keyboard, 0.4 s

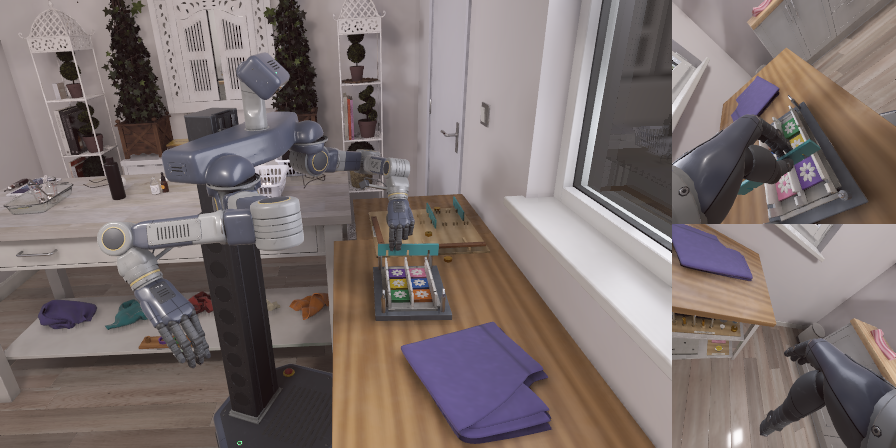R -328 553 726, 0 100 0, 79 0 -61, 96, tips 15 -12 123, 21 106 124, 4 106 125, -13 107 122, -28 104 102. L 144 617 1243, -2 100 0, 1 0 100, 1, tips 14 -39 124, 23 -55 126, 6 -55 125, -10 -43 55, -22 -42 50. Base. Camera 755, -2 40 92, 100 5 0

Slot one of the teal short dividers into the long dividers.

L> a5 f24 s22 e3 x1
